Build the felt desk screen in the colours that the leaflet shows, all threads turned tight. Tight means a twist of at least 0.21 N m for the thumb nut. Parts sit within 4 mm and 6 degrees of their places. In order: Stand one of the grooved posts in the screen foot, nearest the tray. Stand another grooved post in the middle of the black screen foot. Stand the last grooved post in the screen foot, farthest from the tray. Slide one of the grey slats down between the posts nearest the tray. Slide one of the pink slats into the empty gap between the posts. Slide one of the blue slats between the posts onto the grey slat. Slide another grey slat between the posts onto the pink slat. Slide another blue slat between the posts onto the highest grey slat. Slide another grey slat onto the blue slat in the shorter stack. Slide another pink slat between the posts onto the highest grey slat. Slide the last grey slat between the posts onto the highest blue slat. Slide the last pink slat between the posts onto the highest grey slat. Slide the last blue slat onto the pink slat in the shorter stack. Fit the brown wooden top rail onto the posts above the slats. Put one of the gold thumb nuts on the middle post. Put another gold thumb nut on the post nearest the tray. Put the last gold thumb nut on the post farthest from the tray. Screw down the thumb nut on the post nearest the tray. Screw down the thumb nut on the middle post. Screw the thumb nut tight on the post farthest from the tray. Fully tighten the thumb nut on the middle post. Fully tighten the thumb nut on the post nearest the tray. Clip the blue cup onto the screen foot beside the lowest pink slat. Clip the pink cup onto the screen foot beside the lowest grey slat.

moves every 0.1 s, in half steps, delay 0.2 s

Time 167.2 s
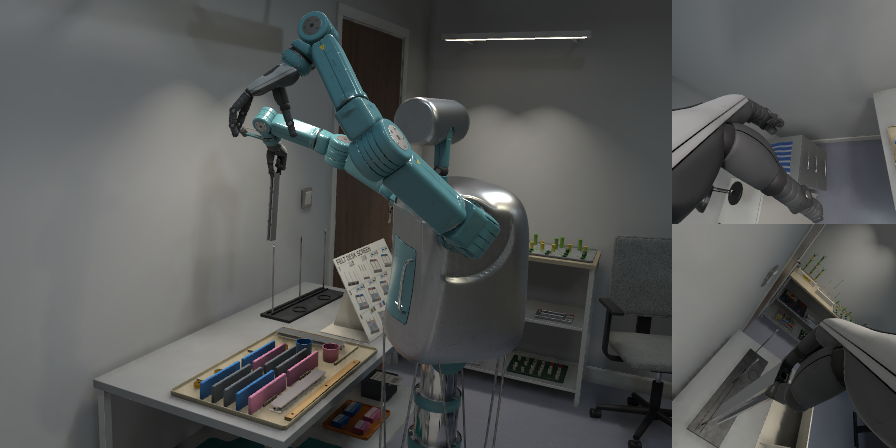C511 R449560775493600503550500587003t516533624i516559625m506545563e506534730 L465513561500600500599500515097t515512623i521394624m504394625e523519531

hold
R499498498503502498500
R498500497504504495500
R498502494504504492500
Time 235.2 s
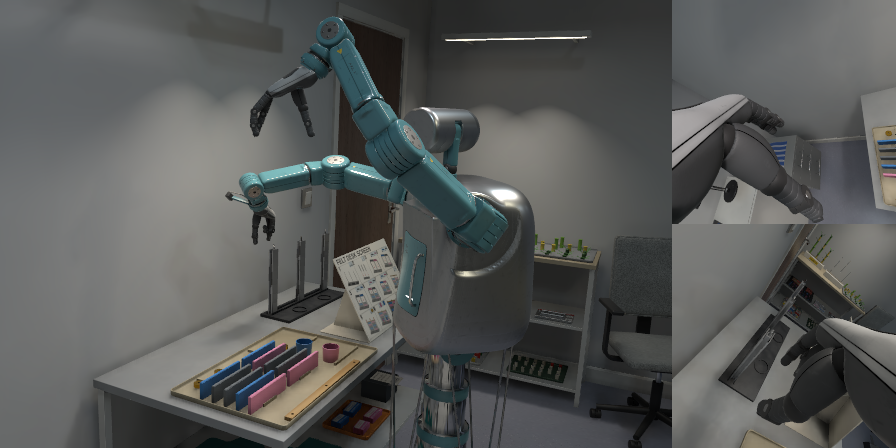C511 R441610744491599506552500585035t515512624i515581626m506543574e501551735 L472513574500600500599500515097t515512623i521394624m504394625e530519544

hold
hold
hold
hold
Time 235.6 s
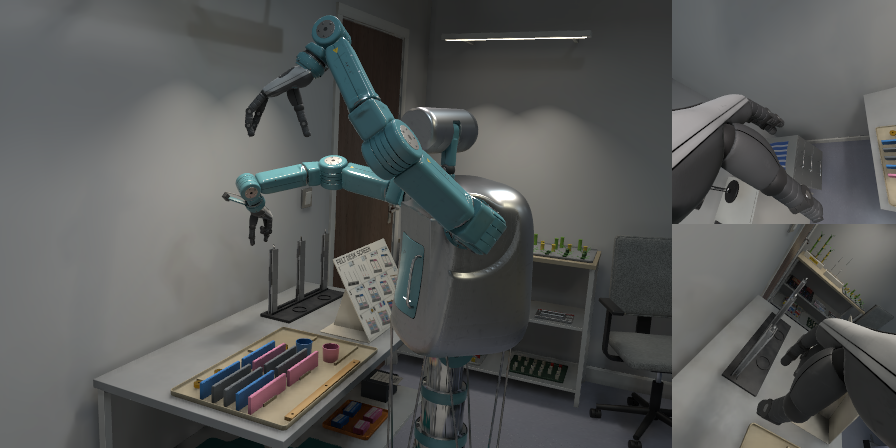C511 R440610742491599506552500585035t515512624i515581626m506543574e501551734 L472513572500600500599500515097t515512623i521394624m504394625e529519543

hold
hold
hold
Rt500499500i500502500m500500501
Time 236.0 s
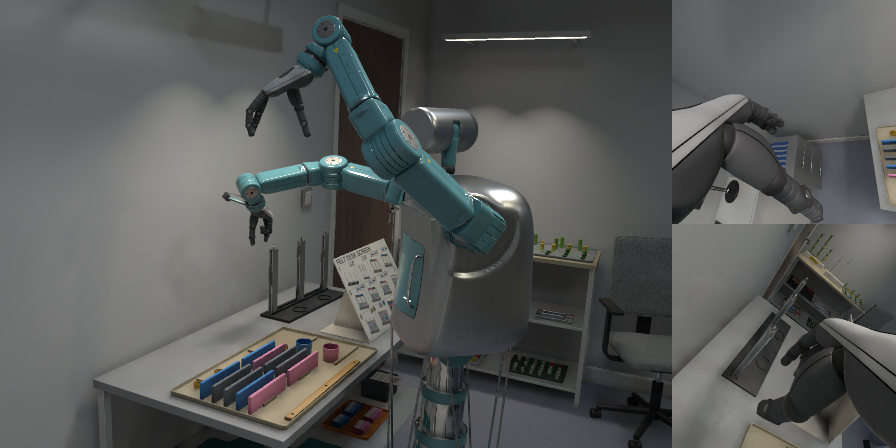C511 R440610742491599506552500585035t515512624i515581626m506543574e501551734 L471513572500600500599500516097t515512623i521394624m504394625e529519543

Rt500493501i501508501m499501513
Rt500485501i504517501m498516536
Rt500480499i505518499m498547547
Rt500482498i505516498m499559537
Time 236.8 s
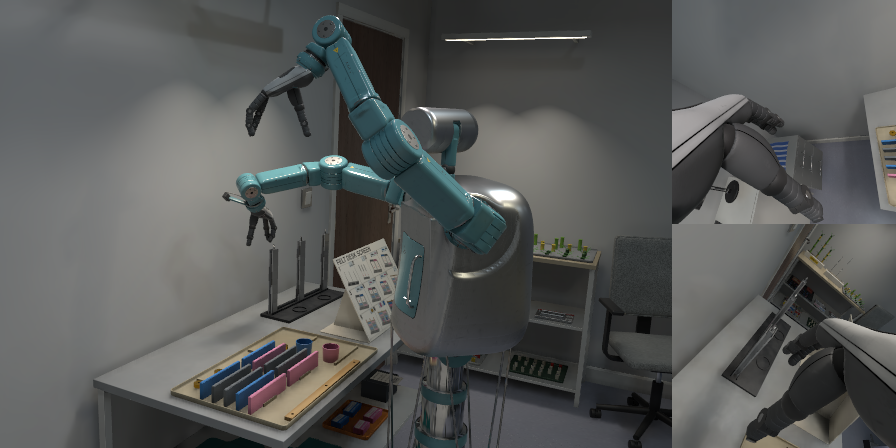C511 R440610742491599506552500585096t515489623i521603625m504603626e501551734 L471513572500600500599500516097t515512623i521394624m504394625e529519543

hold
hold
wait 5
R501506487500496500500t500506501i500499500m500498500
R501512473501490499500t500511501i500493500m500492500
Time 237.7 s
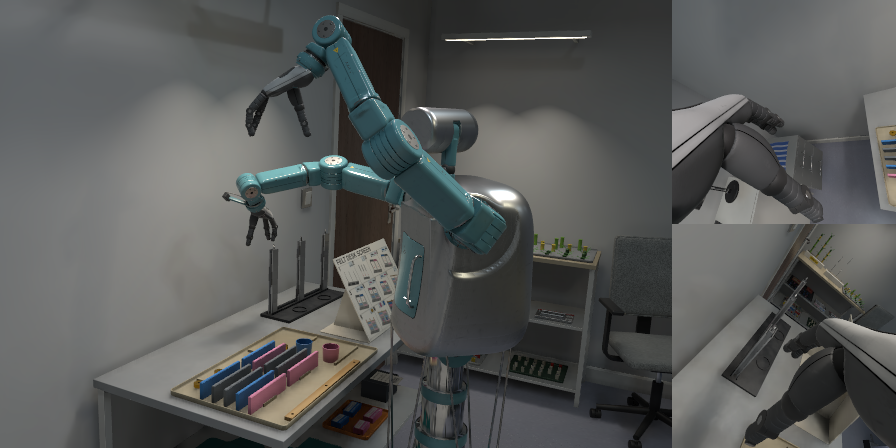C511 R440610742491599506552500585096t515488623i521604625m504606625e501551734 L471513572500600500599500516097t515512623i521394624m504394625e529519543

R503520450503482500500t500515501i500489500m500488500
R503528431504474499500t500513500m500488500
R504536415504468499500t500512500i500491499m500488500
R505540405506464500500t500513500i500488500m500488500e484502471
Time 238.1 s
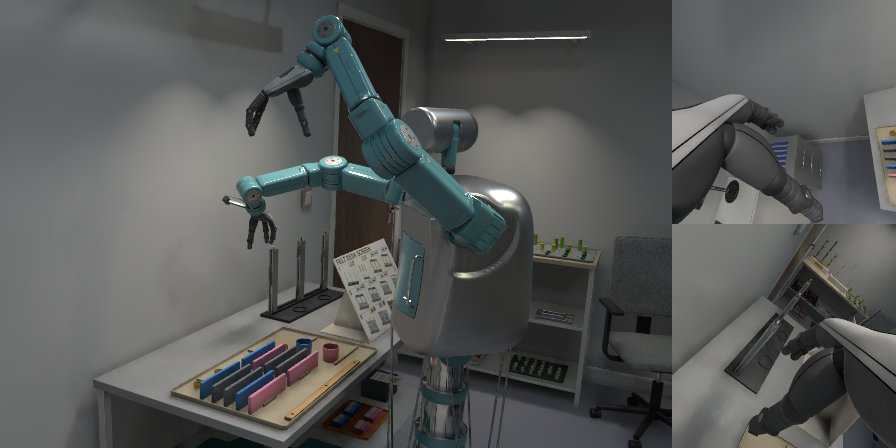C511 R440614733490599507541498591076t515503624i521593625m504595625e500551733 L471513572500600500599500516097t515512623i521394624m504394625e529519543

R508542402506464500500t500515500i500487500m500488500
R505542402504464499500t500513500i500487500m500488500
R505542402506464497500t500510500i500488500m500488500
R505542402506464497500t500509500i500488500m500488500
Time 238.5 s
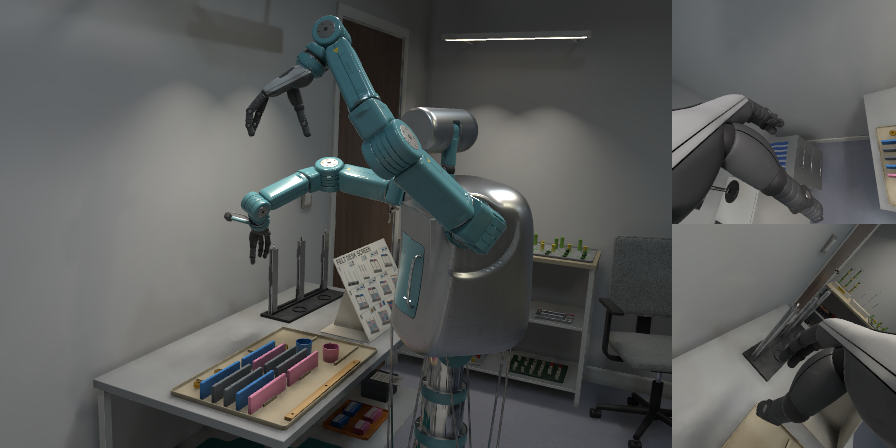C511 R441623712489599508515494599047t515518624i521579625m504581625e496553726 L471513572500600500599500516097t515512623i521394624m504394625e529519543

R505542402504464499500t500509500i500489500m500488500e479512444
R505542402504464499500t500501500i500498500m500499500
R507540404506462500500t501512497i500492498m500496499
R505542402506462500500t500502500i500497500m500496500
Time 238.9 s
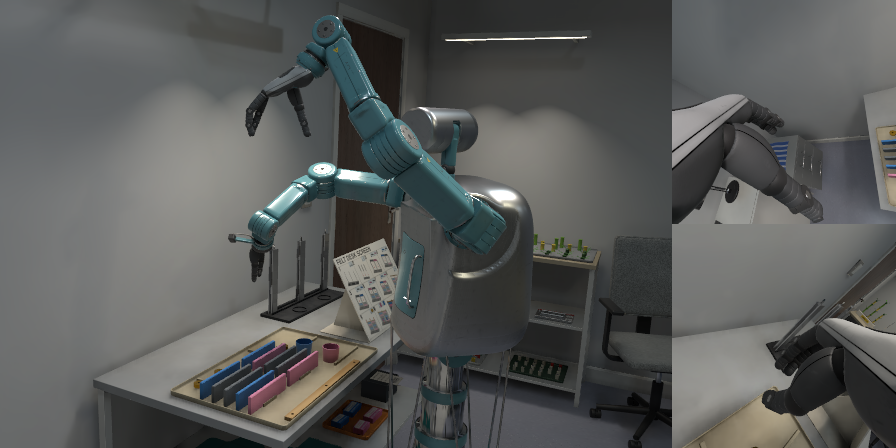C511 R442631694488599509492490599025t515527625i521567625m504568625e491557713 L471513572500600500599500516097t515512623i521394624m504394625e529519543

R505542402504464499500t500508498i500494499m500496499
R505540402504464499500t501515495i500490497m500493498e492524428
R505540402506464500500t500497500i500501500m499500500
R505542402506464500500t500504499i500497499m500498500e502544435
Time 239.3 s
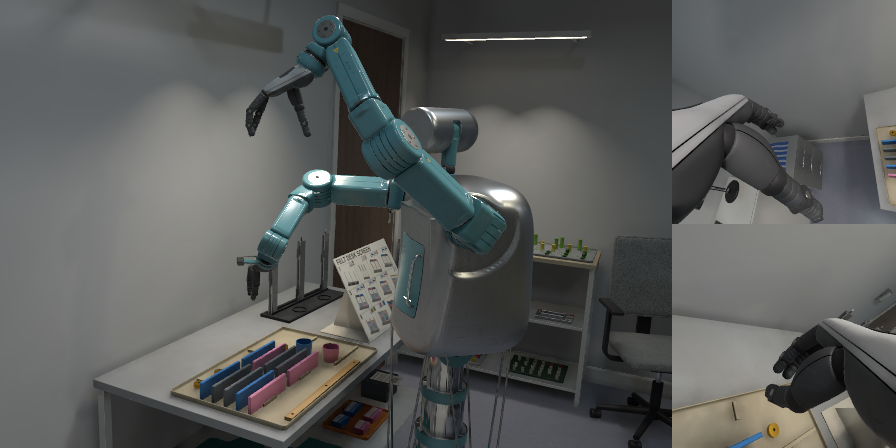C511 R444641670486599510462485591011t516536622i521560624m504564624e488562699 L471513572500600500599500516097t515512623i521394624m504394625e529519543

R507542404504462499500t499490504i500507503m500501502e506560448
R507542404504462499500t500500501i500500501m501500500
R507542404506464500500t500494502i500504502m500501501
R507540401506464500500i500502500
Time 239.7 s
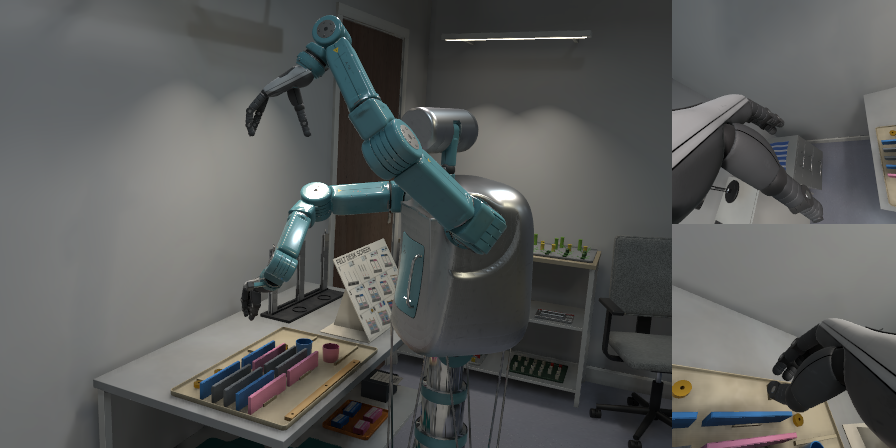C511 R445649652485598510441483579013t515534623i521561625m504563625e489573685 L471513572500600500599500516097t515512623i521394624m504394625e529519543

R507542401504462499500e526556441
R505540405504464499500e532568450
R504538415503468500500e534564453
R503536428503472500500e536552457
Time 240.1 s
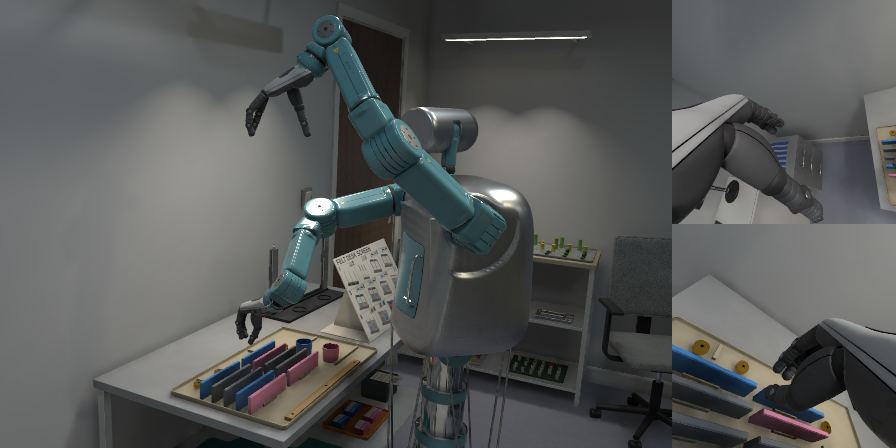C511 R446658631483598510422481560018t515530624i521564625m504564626e495584671 L471513572500600500599500516097t515512623i521394624m504394625e529519543

R502532455501482501500e531542471
R501528479501490501500e522534485
R500518494
hold
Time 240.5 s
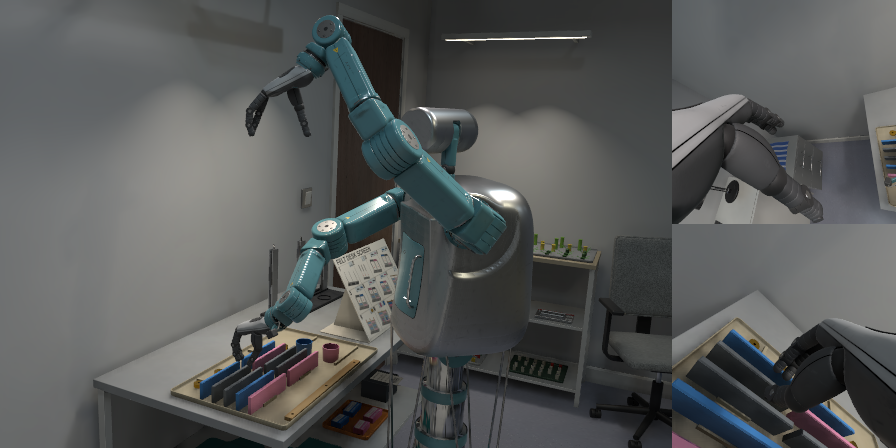C511 R447665618482598510413479545019t515530624i521564625m504564626e501593664 L472513572500600500599500516097t515512623i521394624m504394625e529519543

hold
hold
R499512501t500503500m500499500
R497526500499502501500t500507498i500497499m500497499e518526493
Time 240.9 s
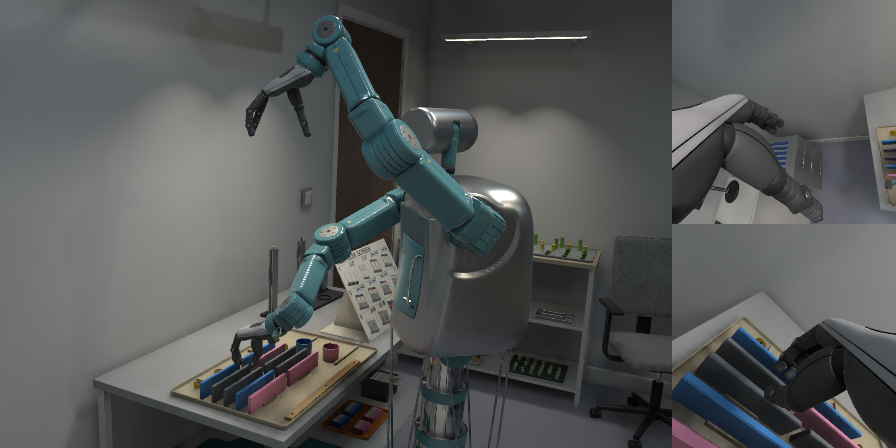C511 R447666618481598510413479544019t515530624i521564625m504564626e502594664 L471513572500600500599500516097t515512623i521394624m504394625e529519543

R499536499t500502500i500499500m500499500e528536488
R500536497499500501500t500499500i500499500m500499500e528532485
R500532500e525524485
R500526500e522518485
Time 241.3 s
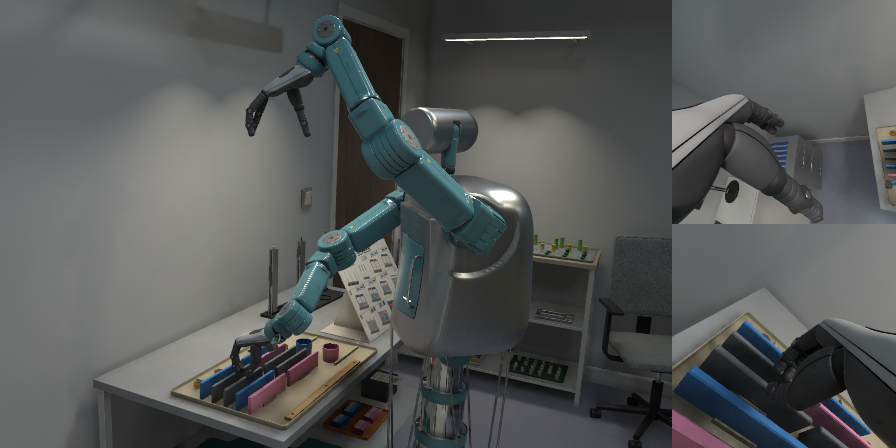C511 R446674617481598509413479545015t515533624i521563625m504563625e506600662 L471513572500600500599500516097t515512623i521394624m504394625e529519543

R500516500e513510490
hold
hold
hold
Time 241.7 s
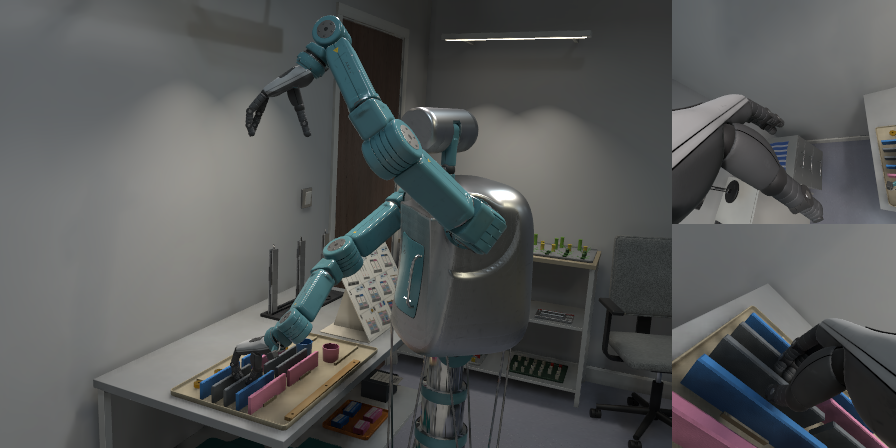C511 R446676617481598509413479545016t515532624i521563625m504562625e509602659 L471513572500600500599500516097t515512623i521394624m504394625e529519543

Rt500506500i501496500m500496500
Rt502514496i501492498m500492497
Rt502515495i500492497
Rt502515494i500492497m500492496
Rt502516493i499492497m500492496
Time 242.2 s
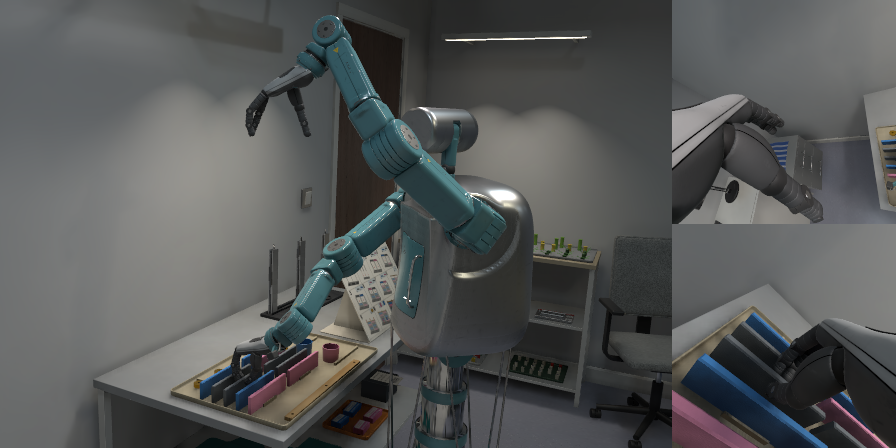C511 R446676618481598509413479545006t516538623i522558624m504558625e509602660 L471513572500600500599500516097t515512623i521394624m504394625e529519543

hold
Ri499492497
hold
Rt501515494
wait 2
R500486500
R501468501e485498524
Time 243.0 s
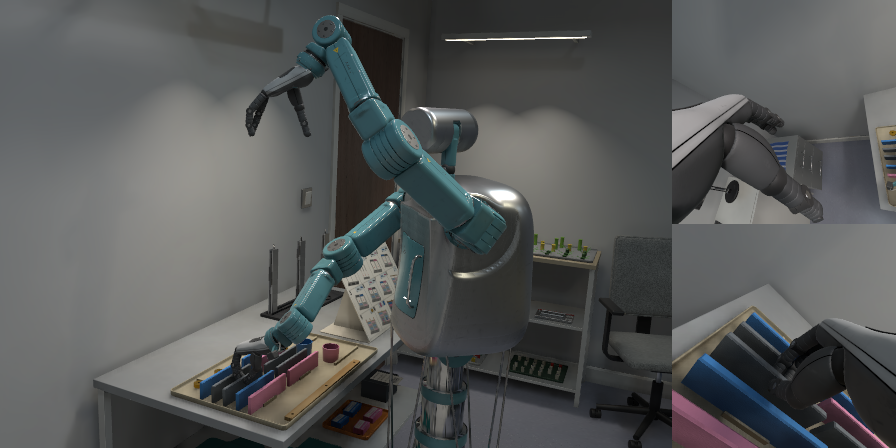C511 R446676617481598509413479545004t516539623i522558624m504558624e509602660 L471513572500600500599500516097t515512623i521394624m504394625e529519543

R499446507e473492540
R499432518e461482555
R500434547e453480580
R499444576501502499500e458482598
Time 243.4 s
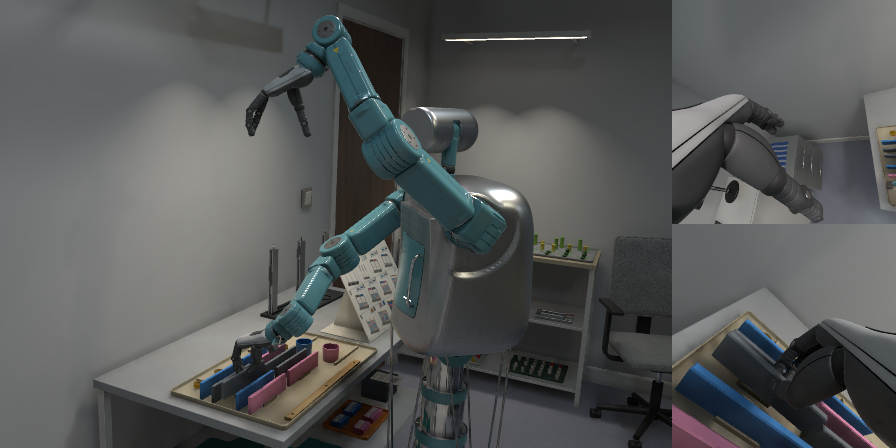C511 R446668618480598509413478545004t516539623i522558624m504557623e504600668 L471513572500600500599500515097t515512623i521394624m504394625e529519543

R498452595e465482608
R498454600e470472607
R499456602503500497500e478466604
R499456602e489466601
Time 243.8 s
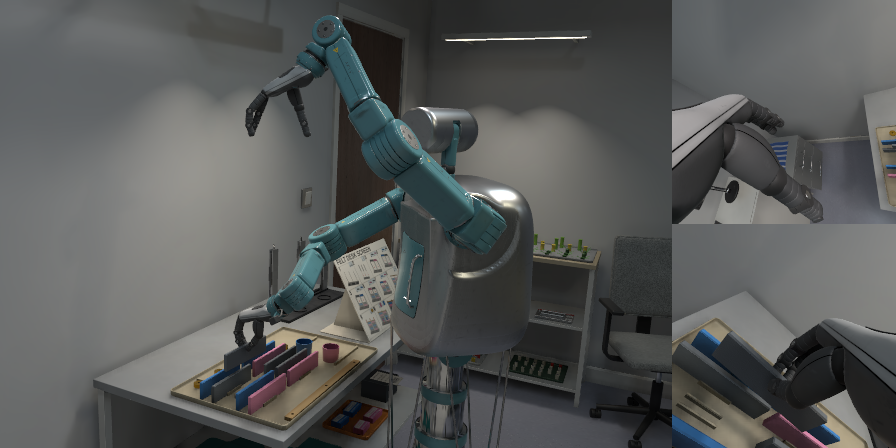C511 R446655637480598509414478546004t516539623i522558624m504557623e496596690 L471513572500600500599500515097t515512623i521394624m504394625e529519543

R502458602503502497500e499470599
R503458603e506470597
R505458602e515470597
R508460602501502499500e522468596
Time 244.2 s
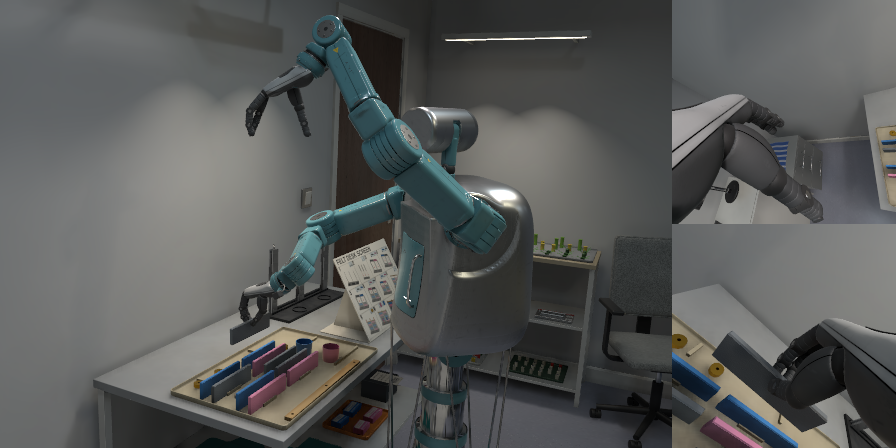C511 R446647656482598511413479546004t516539623i522558624m504557623e495589712 L471513572500600500599500515097t515512623i521394624m504394625e529519543

R509460603e529466591
R510462602504502499500e536466590
R513462602e544466587
R516464602
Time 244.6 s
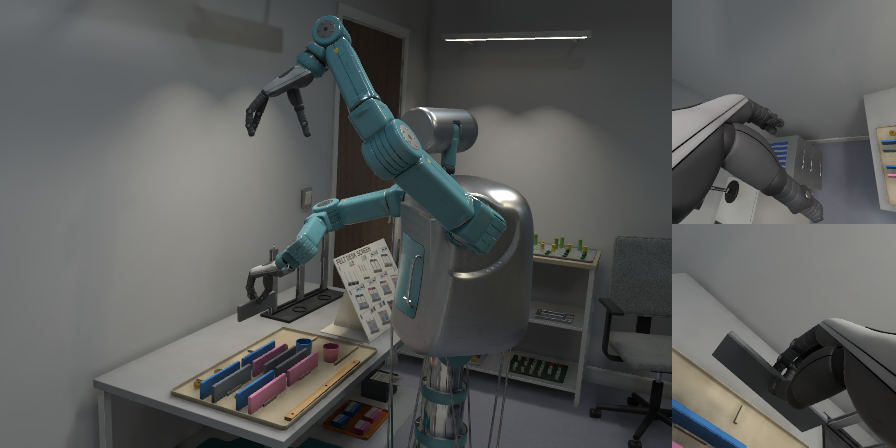C511 R448638678482598512414479546004t516539623i522558624m504557623e501582732 L471513572500600500599500516097t515512623i521394624m504394625e529519543

R518464603
R518464603501502499500
R518464603
R519466601503502497500
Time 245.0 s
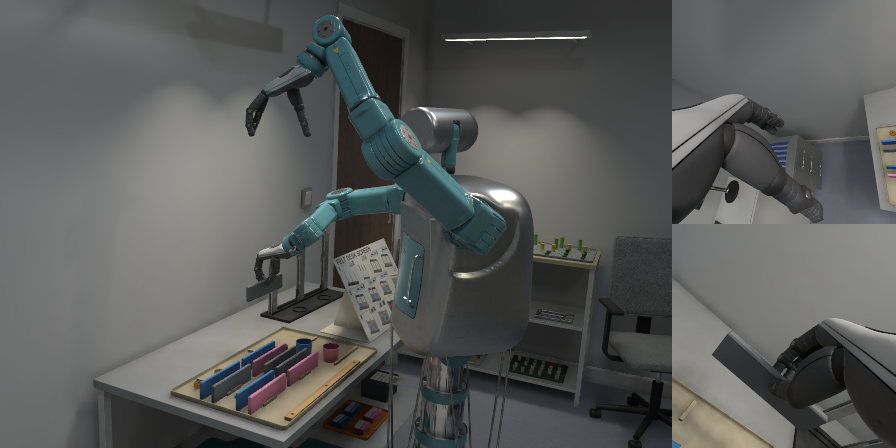C511 R452629703483598513414479546004t516539623i522558624m504557623e514575750 L471513572500600500599500515097t515512623i521394624m504394625e529519543

R519466601
R518466603
R516466604
R515468606501502499500
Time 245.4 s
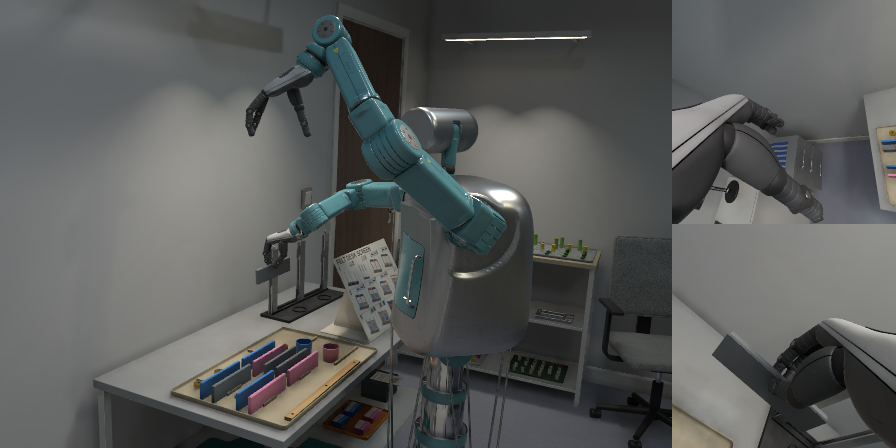C511 R456621725484598514414479547004t516539623i522558624m504557623e532568762 L471513572500600500599500515097t515512623i521394624m504394625e529519543

R512470606
R511472604
R508472605503500500500
R506474606
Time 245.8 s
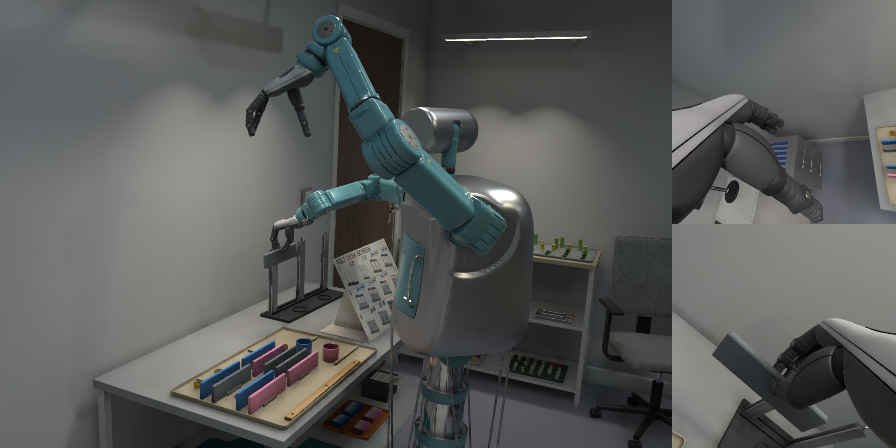C511 R459615747485598515414480547004t516539623i522558624m504557623e549562768 L471513572500600500599500516097t515512623i521394624m504394625e529519543

R505476607501502499500
R505478607501502499500e535496504
R504478606
R504480606503502500500
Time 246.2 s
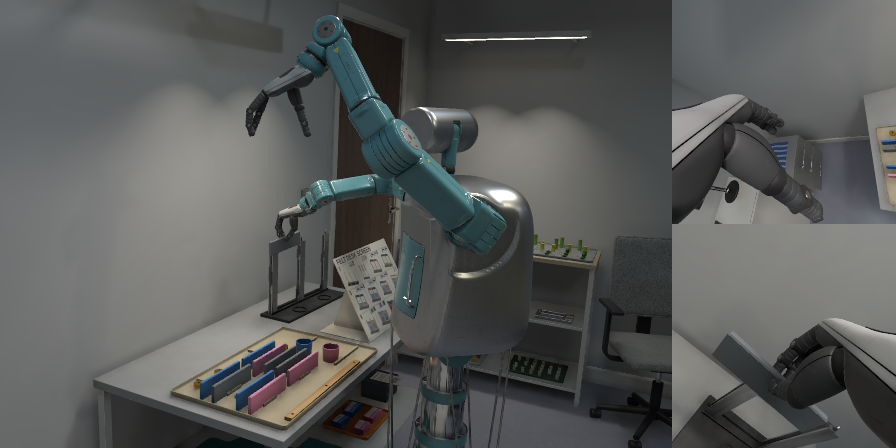C511 R460610770486598516414480548004t516539623i522558624m504557623e559560770 L471513572500600500599500516097t515512623i521394624m504394625e529519543

R502484596
R499492576
R492504548
R489516526
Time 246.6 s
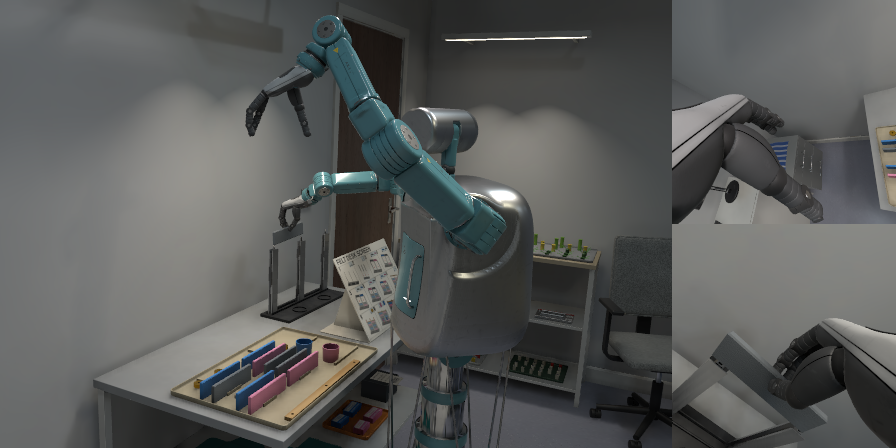C511 R461607789486598517415480548004t516539623i522558624m504557623e561559770 L471513572500600500599500516097t515512623i521394624m504394625e529519543

hold
R499506501
hold
R500500500
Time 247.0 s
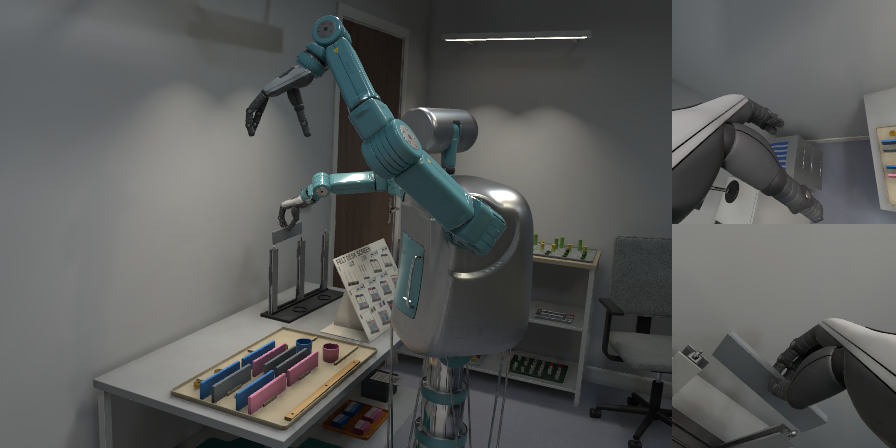C511 R459609794486598517415479548004t516539623i522558624m504557623e559559770 L471513572500600500599500516097t515512623i521394624m504394625e529519543

hold
R500504500499496499500
R503508500499492499500
R504512501499490499500
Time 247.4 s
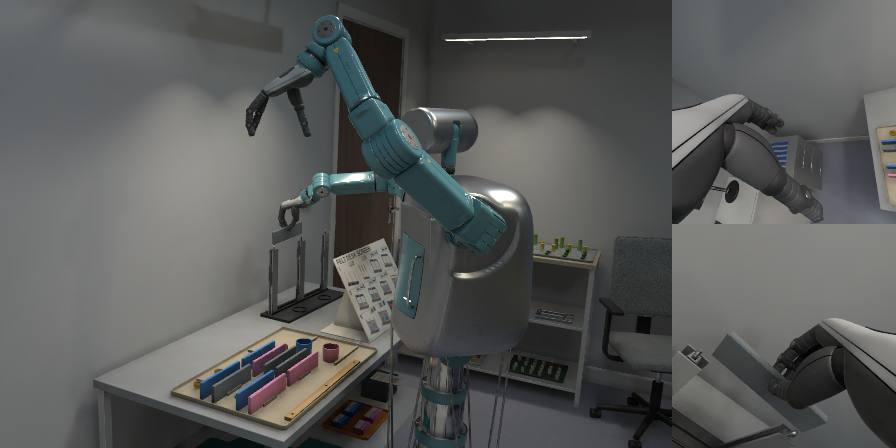C511 R459609794486598517414480547004t516539623i522558624m504557623e559559770 L471513572500600500599500516097t515512623i521394624m504394625e529519543

R506514500497488500500
R503520500497492500500
R501524501
R499520499500498500500
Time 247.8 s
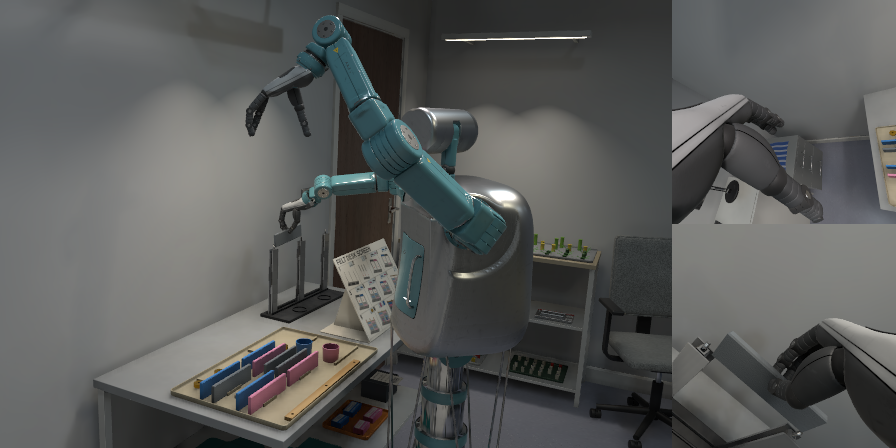C511 R460612794486598515411481541004t516539623i522558624m504557623e560559770 L471513572500600500599500516097t515512623i521394624m504394625e529519543

R499514496
R499508496499500501500
R497506497496500501500
R500506500494500503500
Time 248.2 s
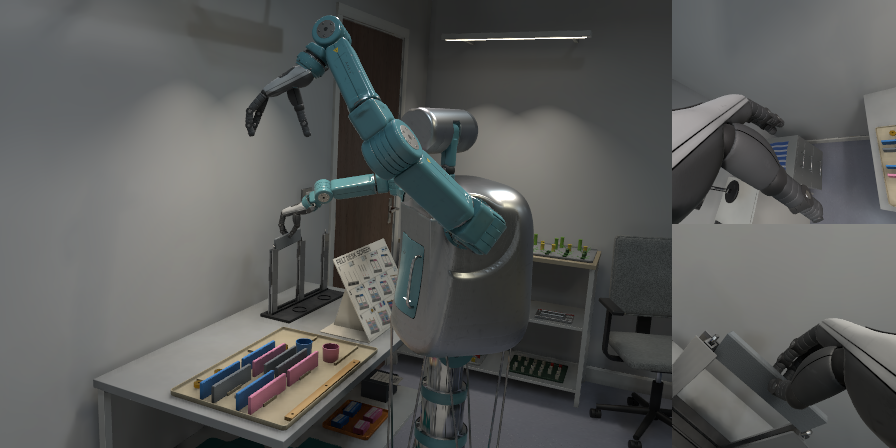C511 R460616793485598514411481541004t516539623i522558624m504557623e560559770 L471513572500600500599500516097t515512623i521394624m504394625e529519543

R503508503493500504500
R503510506493500504500
R503510506493500504500
R501514504494500503500
